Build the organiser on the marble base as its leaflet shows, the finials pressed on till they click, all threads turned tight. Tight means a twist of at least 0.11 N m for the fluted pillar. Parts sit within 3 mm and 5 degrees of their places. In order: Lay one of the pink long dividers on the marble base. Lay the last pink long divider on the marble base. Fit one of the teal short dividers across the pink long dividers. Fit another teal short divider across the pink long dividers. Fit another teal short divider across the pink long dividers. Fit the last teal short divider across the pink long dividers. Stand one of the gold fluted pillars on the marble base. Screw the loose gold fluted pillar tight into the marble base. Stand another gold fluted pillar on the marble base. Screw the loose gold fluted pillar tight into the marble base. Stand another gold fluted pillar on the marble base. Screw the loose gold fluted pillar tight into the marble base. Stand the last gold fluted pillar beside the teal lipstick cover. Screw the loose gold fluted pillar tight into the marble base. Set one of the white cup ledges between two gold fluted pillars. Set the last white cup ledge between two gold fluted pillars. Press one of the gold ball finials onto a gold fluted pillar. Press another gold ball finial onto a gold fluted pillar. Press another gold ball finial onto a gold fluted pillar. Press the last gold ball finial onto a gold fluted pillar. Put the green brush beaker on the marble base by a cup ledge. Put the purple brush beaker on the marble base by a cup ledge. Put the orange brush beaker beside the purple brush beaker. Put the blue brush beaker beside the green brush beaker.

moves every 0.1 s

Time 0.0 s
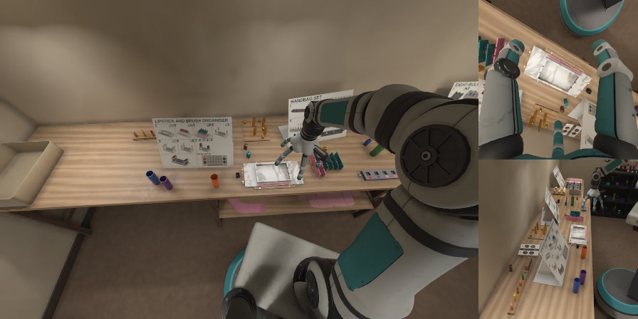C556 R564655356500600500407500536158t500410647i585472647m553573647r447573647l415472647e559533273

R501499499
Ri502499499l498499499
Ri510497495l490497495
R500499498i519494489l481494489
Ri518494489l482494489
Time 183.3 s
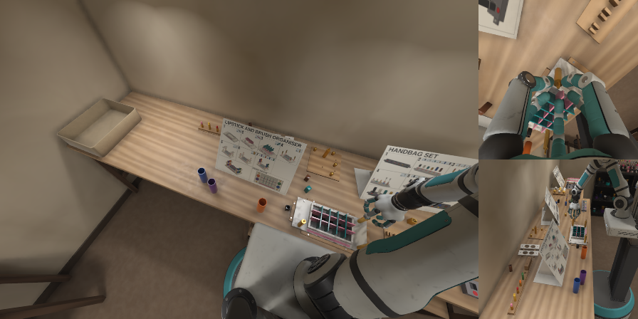C556 R646689306500600500434500424033t500475647i523491646m515519646r487520646l477494646e597544273

Ri501501500r499500500
R499498502500497500500l500499500
R498495507500492500500
R497492516500483500500
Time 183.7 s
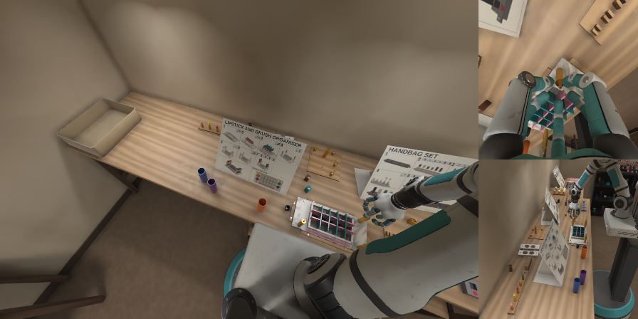C556 R645689308500600500439500421033t500475647i524492646m515519647r486520646l476492646e597543273

R495491528500473500500
R493491539500465500500
R492492546500459500500
R491493549501457500500
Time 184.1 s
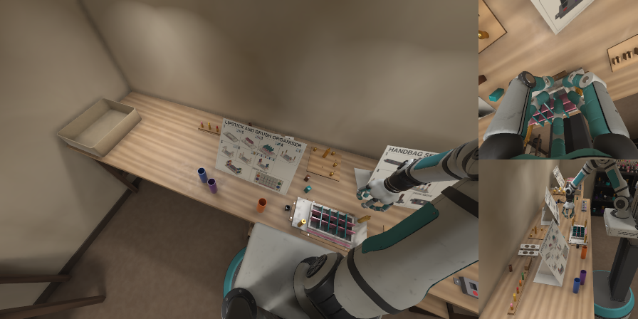C556 R643685324500600499484499401033t500475647i524492646m515519647r486520646l476492646e594545279

R491494549501456501500
R491494548500456501500
R492493549501456500500m500501500
R492493549501456500500
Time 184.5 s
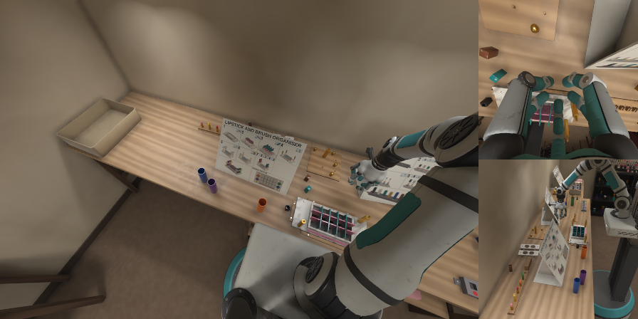C556 R639683345500600499548499412033t500475647i524492646m515520647r486520646l476492646e593549289

R491494549501456500500
R491494549501456500500
R492493549501456501500
R492493549500456501500
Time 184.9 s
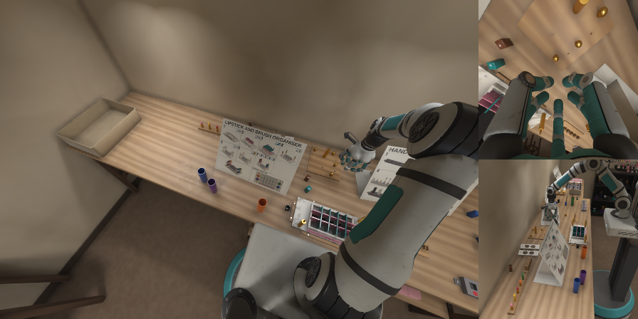C556 R635680367500600499592500461034t500475647i524492646m515520647r486520646l476492646e591556299

R492494549501456500500
R491494549501455500500
R491495549501455500500
R492500545501458500500
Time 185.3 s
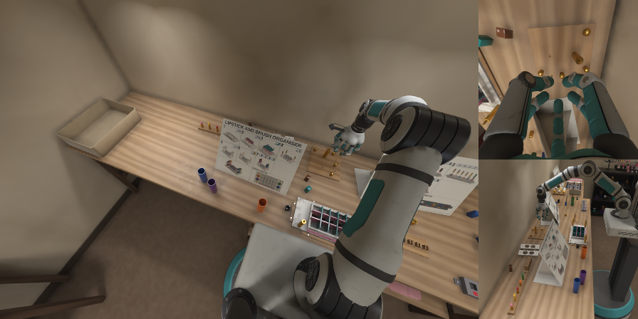C556 R631678389500600499596500527034t500475647i524492646m515520647r486520646l476492646e590567309

R494507538501463500500
R496512527501472500500
R498514513500483500500
R499511504500492500500
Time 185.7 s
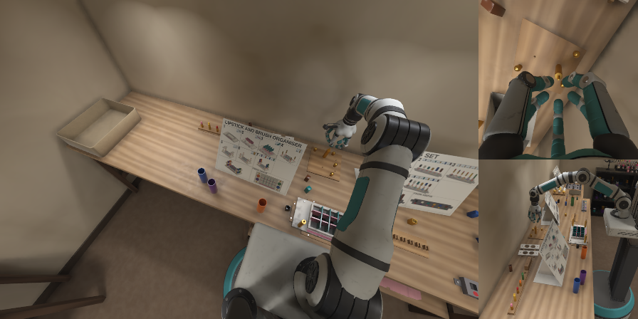C556 R629682401500600499578500563034t500475647i524492646m515520647r486520646l476492646e590578316

R500505500
hold
R500500498501500500500
hold
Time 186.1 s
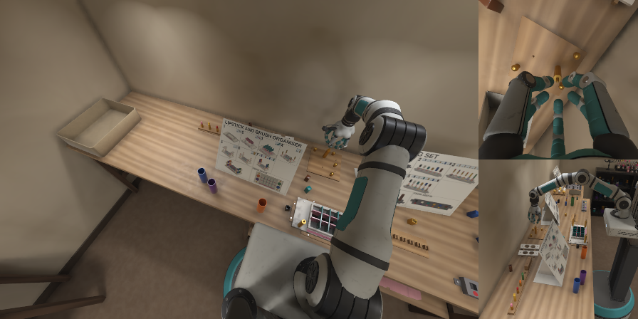C556 R629684401500600500575500566034t500475647i524492646m515520647r486520646l476492646e590579317

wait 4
R501499499
hold
R501499498
hold
hold
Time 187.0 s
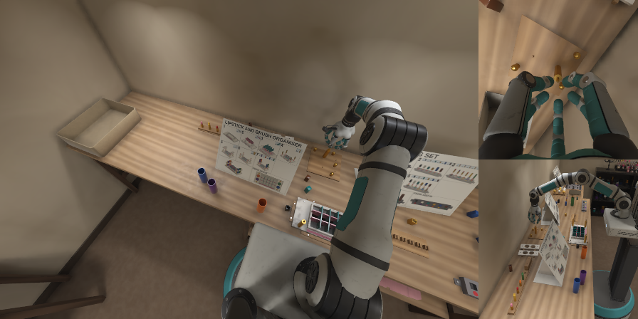C556 R629685401500600500575500566034t500475647i524492646m515520647r486520646l476492646e590579317

R500511498
R501524498
R501531498
R500529498
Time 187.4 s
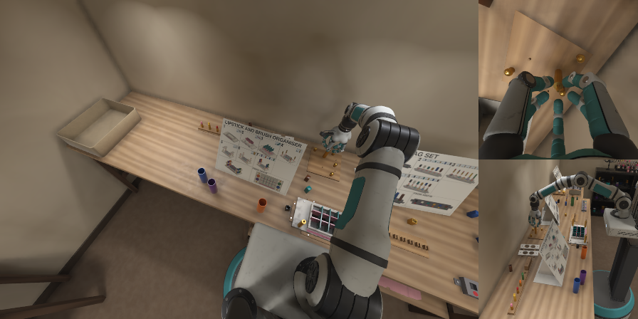C556 R630695401500600500575500566034t500475647i524492646m515520647r486520646l476492646e591584319

R500525498
R500519499
R500509499
R500502499
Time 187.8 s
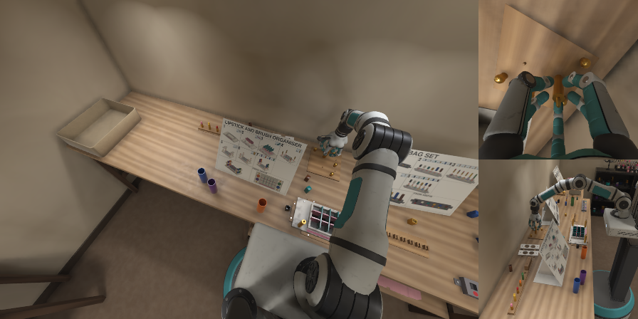C556 R629702401500600500575500566034t500475647i524492646m515520647r486520646l476492646e592589320

hold
hold
Rt500504500i498501500m498497500r501498500l503501500
Rt500505500i496501500m497496500r502496500l504501500
Rt500505500m497496500l504501500
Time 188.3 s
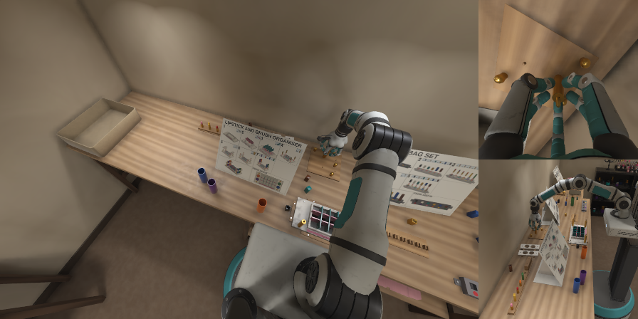C556 R630702401500600500575500566027t500479647i522493646m513518647r487518646l479493646e592589320

Rt500505500i496501500m497496500r503496500l505501500
Rt500505500i496502500m497496500r503496500l504502500
Rt500505500i496502500m497496500r503496500l505502500
Rt500505500i496502500m497496500r503496500l505502500
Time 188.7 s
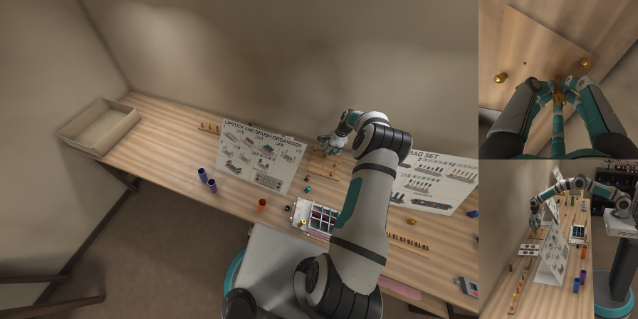C556 R630702401500600500575500566018t500484647i517495646m510514647r490514647l484495647e592589320

Rt500501500i495501500r501500500l505501500
Rt500500499i495501500m499499499l501500499
Rt500507497i495502497m495493496r505494496l507502496
Rt500515492i485505490m488484489r511484489l518506489
Rt500518490i481506486m486481485r514480486l522507486
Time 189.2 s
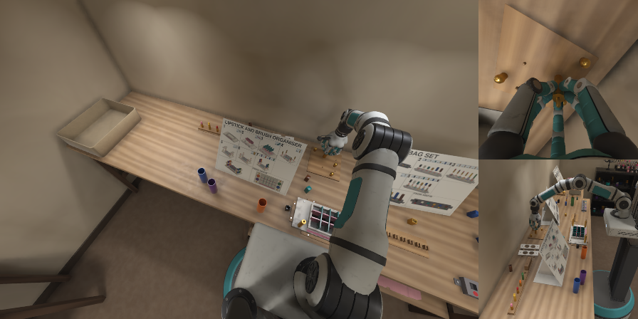C556 R630702401500600500575500566015t500485647i514495646m509513647r491513647l485495647e592589320

R500493499
R500483499l521507486
R500474498500493501500i481506488m486481486r513481486
R498469495500482501500t500517490i481507487m486481485r513480485l522508485
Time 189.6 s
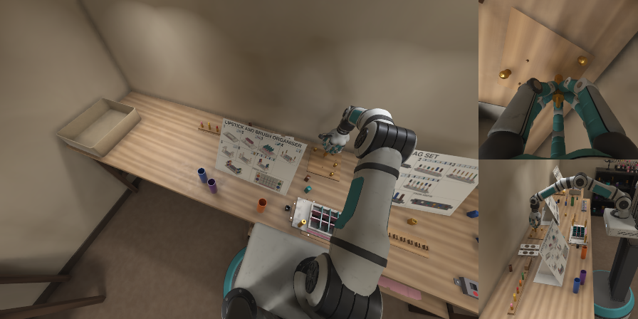C556 R629696401500600500572500569014t500486647i514495646m509512647r491513647l486495646e591585319

R495465490500471500500i480507487
R490463483500463500500t500518489i479507486m485480484r514479484l524508484
R485466475500458500500t500520487i477508483m483477481r516477481l526509481
R482472469500457500500t500522486i475508481m482476479r517475479l528510479
